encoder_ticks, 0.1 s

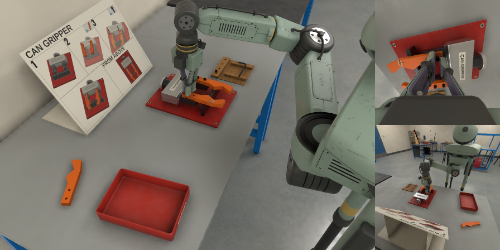R joints 68 105 -75 102 108 -101 -52, 685 -114 82, 0 0 -100, 100 2 0, 9. Torso joints 590. Base. Camera 185 507 712, 45 -55 -71, -79 -62 -2
2817,3239,1195,3212,3277,899,1451,9,590,0,0,2048

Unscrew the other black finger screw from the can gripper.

2812,3235,1195,3211,3269,900,1107,6,591,0,0,2048
